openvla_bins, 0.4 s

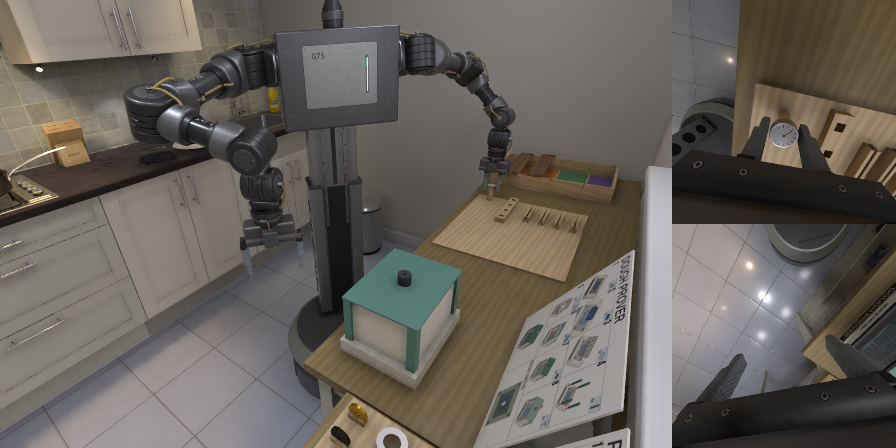R -144 99 849, 6 88 47, 98 -14 15, 110. L 657 -156 1502, 6 88 47, 78 25 -57, 38. Base. Camera 1413, -6 -88 -47

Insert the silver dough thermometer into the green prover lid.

128 128 128 128 128 128 255 128 123 125 128 128 128 55 128 128 128
